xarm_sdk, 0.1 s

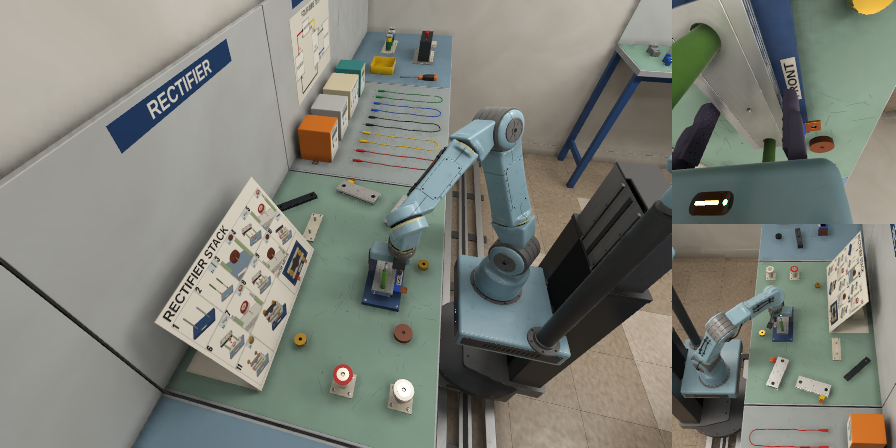R 398 188 927, 0 -1 -100, -100 2 0, 69. Base. Camera 416 747 1684, 18 -66 -73, -97 -24 -3
arm.set_servo_cartesian([398.1, 188.1, 926.8, 179.8, -0.4, -90.9])
arm.set_gripper_position(809)
base.move(0.0, 0.0, 0.0)

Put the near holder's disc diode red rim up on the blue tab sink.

arm.set_servo_cartesian([383.4, 192.8, 948.8, 179.6, -0.2, -94.9])
arm.set_gripper_position(703)
